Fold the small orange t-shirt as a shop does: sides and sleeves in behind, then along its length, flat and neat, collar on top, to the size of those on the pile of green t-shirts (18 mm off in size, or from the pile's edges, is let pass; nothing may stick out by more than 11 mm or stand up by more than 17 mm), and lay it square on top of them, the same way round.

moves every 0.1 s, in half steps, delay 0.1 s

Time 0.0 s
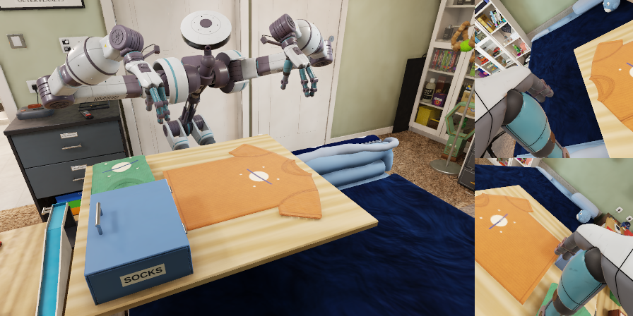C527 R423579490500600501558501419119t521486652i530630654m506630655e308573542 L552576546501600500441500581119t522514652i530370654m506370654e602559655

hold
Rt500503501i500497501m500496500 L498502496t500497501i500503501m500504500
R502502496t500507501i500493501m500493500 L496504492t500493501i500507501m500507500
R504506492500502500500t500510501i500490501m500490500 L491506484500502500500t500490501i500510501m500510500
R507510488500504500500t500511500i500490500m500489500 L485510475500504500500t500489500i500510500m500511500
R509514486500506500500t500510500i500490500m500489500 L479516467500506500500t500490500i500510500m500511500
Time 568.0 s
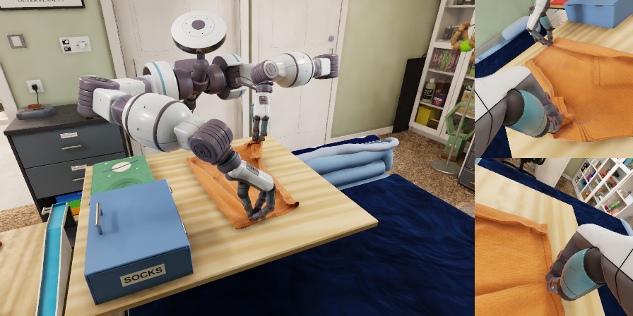C527 R504630417494600500600506494000t519549653i528561654m507563653e385561473 L511615516489599504488495599000t519448654i529439654m506436655e600569617

hold
hold
hold
Ri501482491
Rt504520492i501490495m500498498
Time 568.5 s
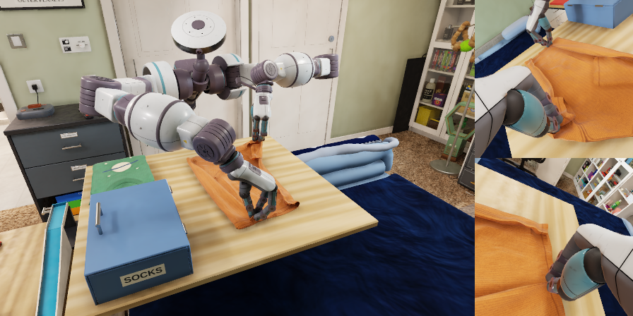C527 R505630417493600500600507494000t519549653i528561654m507563653e386560473 L511615516489599504488495599000t519448654i529439654m506436655e600569617

Rt503499498i501506499m499511500
Rt503484500i502517500m499520501
Rt502480501i501520501m500519501
Ri501519501m500512501
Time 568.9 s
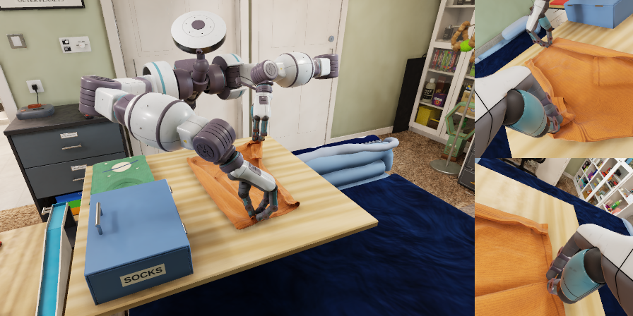C527 R505630417493600500600507494005t521546652i529568654m506573653e386560473 L511615516489599504488495599000t519448654i529439654m506436655e600569617

Rt500493500i501509500
Rt500499500
hold
hold
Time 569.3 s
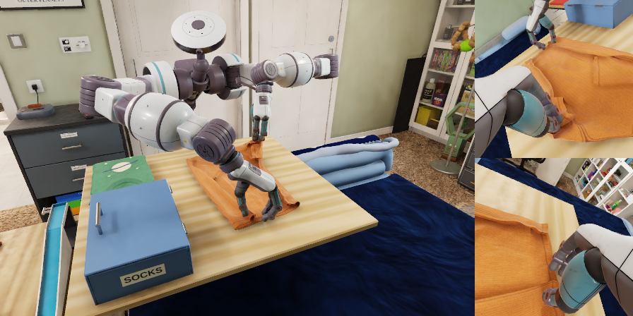C527 R505630417493600500600507494034t521531653i530586654m506585654e386560473 L511615516489599504488495599000t519448654i529439654m506436655e600569617

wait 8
R500492500
R502482500500500498500
R504468502
R504458502500500496500
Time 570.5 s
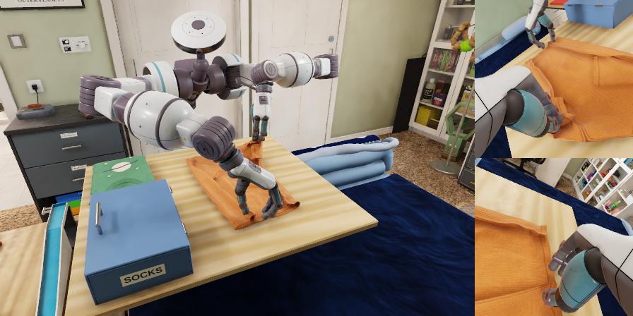C527 R505628417494600500600506494034t521531653i530586654m506585654e386560473 L511615516489599504488495599000t519448654i529439654m506436655e600569617

R502454504 L500500500
R498460506500502496500
R493466516500506496500
R485472527500508498500
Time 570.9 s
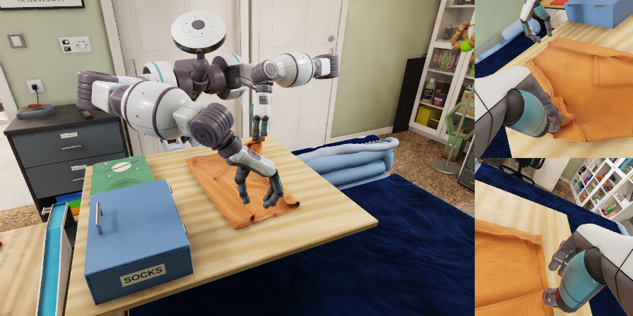C527 R506619418497600500600503493034t521531653i530586654m506585654e385556474 L511615516489599504488495599000t519448654i529439654m506436655e600569617

R478474545500508498500
R469478559498508498500
R465480570500508498500
R463484576500510498500
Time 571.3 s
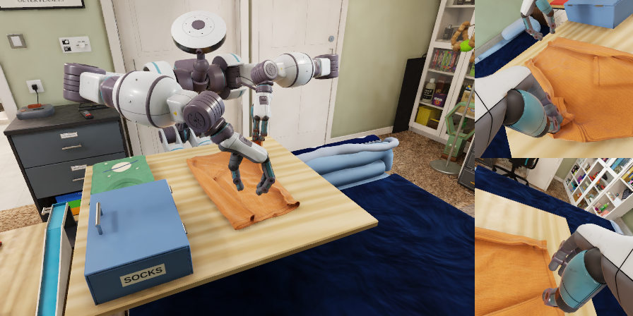C527 R500614428498600499599502487034t521531653i530586654m506585654e375551476 L511615516489599504488495599000t519448654i529439654m506436655e600569617

R462488578500510498500
R462490580502508498500e433488523
R465494576502508498500
R469498571502508498500
